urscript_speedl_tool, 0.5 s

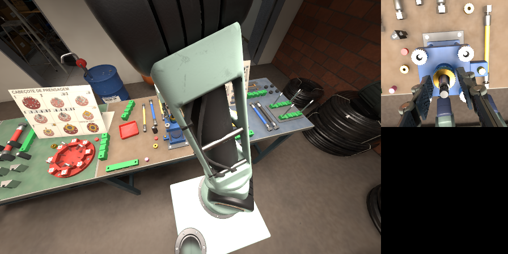R -87 485 414, 0 100 0, 90 0 43, 42. Base. Camera 705, 0 82 58, 100 0 0

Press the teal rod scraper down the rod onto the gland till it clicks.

speedl(in_tool([0.000, 0.000, -0.046, 0.00, 0.00, 0.00]), a=5)
rq_move(180)
set_base([0.000, 0.000, 0.000])
